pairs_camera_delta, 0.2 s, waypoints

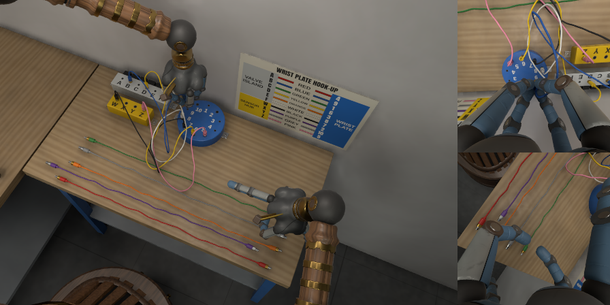R 115 176 1151, -38 18 91, 49 -79 36, 21, tips 0 -21 163, 144 0 159, 0 20 163, -146 0 157. L -135 -170 1273, -4 47 88, -95 26 -18, 7, tips 0 16 178, 11 0 182, 0 -10 178, -16 0 179. Base. Camera 1243, 5 -45 -89

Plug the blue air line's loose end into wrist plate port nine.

R: position x=+20 y=+14 z=+4 rotation rx=-5.1 ry=+5.7 rz=-5.4 grip=+1 thumb thumb_x=+0 thumb_y=+0 thumb_z=+0 index index_x=+2 index_y=+0 index_z=-2 middle middle_x=+0 middle_y=+0 middle_z=-1 ring ring_x=-1 ring_y=+0 ring_z=-1 | L: position x=-5 y=-18 z=+26 rotation rx=+1.0 ry=-1.9 rz=-1.2 grip=-7 thumb thumb_x=+0 thumb_y=-14 thumb_z=-8 index index_x=-28 index_y=+0 index_z=-19 middle middle_x=+0 middle_y=+23 middle_z=-14 ring ring_x=+23 ring_y=+0 ring_z=-14 | base forward=+0 left=+0 turn_left=+0.0
